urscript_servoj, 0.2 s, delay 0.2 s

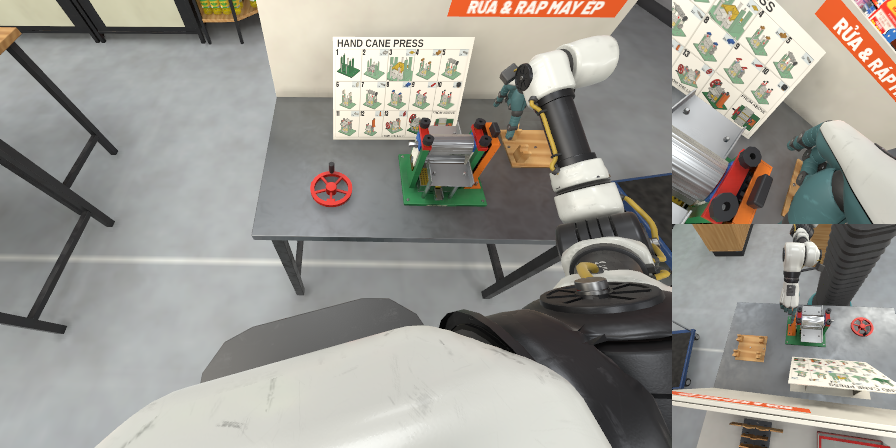R joints 22 50 86 38 -75 11, 501 -562 247, -3 -5 -100, 96 -28 -2, 71, tips 15 -12 123, 16 104 124, 6 43 74, -10 40 66, -21 39 59. Torso joints 448. Base. Camera 55 -23 733, 47 -12 -87, -25 -97 0
servoj([0.3907, 0.8676, 1.4996, 0.6655, -1.3081, 0.1953])
rq_move(67)
set_thumb([0.015, -0.012, 0.123])
set_index([0.016, 0.104, 0.124])
set_middle([0.006, 0.043, 0.074])
set_ring([-0.010, 0.040, 0.066])
set_little([-0.021, 0.039, 0.059])
set_torso([0.448])
set_base([0.000, 0.000, 0.0000])

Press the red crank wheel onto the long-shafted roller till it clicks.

servoj([0.3940, 0.8552, 1.5201, 0.6438, -1.3276, 0.2058])
set_index([0.016, 0.106, 0.124])
set_little([-0.022, 0.040, 0.058])
set_base([0.017, 0.048, 0.0886])
